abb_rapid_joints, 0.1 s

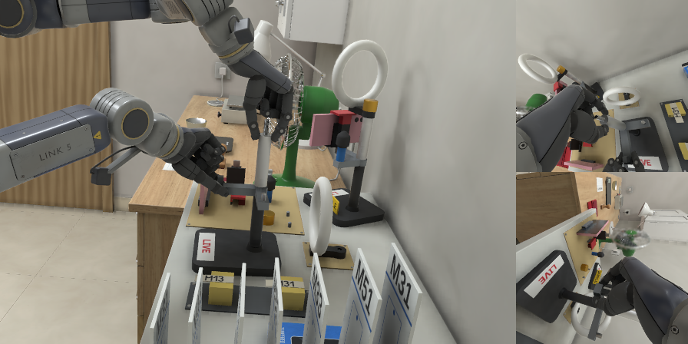R joints 24 56 -76 90 59 -42 -68, 547 83 133, 73 22 -65, -29 96 0, 7, tips 15 31 125, 16 61 126, 7 45 62, -10 43 56, -22 41 51. L joints 16 98 -89 72 60 -94 88, 614 100 234, 0 0 -100, -83 -56 0, 5, tips 9 -33 124, 22 -61 125, 7 -44 69, -10 -42 62, -21 -41 56. Torso joints 585. Camera 734 -658 453, -15 92 -35, 98 20 9
T_ROB_R: MoveAbsJ [23.5,55.7,-76.1,90.0,58.7,-42.5,-67.6], vmax, fine, tool0;
T_ROB_R: g_MoveTo 6.8;
T_ROB_R: Set_thumb [15.2,31.3,124.6];
T_ROB_R: Set_index [15.8,61.3,125.6];
T_ROB_R: Set_middle [6.5,44.9,62.3];
T_ROB_R: Set_ring [-10.0,43.0,56.3];
T_ROB_R: Set_little [-21.8,41.4,51.3];
T_ROB_L: MoveAbsJ [15.9,98.4,-88.5,72.3,60.4,-93.7,88.5], vmax, fine, tool0;
T_ROB_L: g_MoveTo 5.1;
T_ROB_L: Set_thumb [9.2,-32.7,124.2];
T_ROB_L: Set_index [21.6,-61.2,125.5];
T_ROB_L: Set_middle [6.6,-44.4,69.4];
T_ROB_L: Set_ring [-9.9,-41.9,62.2];
T_ROB_L: Set_little [-21.5,-41.1,56.1];
Set_torso [584.7];

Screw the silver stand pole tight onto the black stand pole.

T_ROB_R: g_MoveTo 0.0;
T_ROB_R: Set_thumb [16.3,44.2,121.1];
T_ROB_R: Set_index [17.6,49.1,121.7];
T_ROB_R: Set_middle [6.5,45.0,62.2];
T_ROB_R: Set_ring [-10.1,43.3,56.1];
T_ROB_R: Set_little [-21.4,41.1,51.1];
T_ROB_L: MoveAbsJ [16.0,98.4,-88.5,72.4,60.4,-93.7,88.5], vmax, fine, tool0;
T_ROB_L: g_MoveTo 0.0;
T_ROB_L: Set_thumb [11.6,-52.2,120.2];
T_ROB_L: Set_index [21.4,-43.2,119.5];
T_ROB_L: Set_middle [6.6,-44.4,68.7];
T_ROB_L: Set_ring [-10.0,-41.9,62.3];
T_ROB_L: Set_little [-22.0,-41.1,56.2];
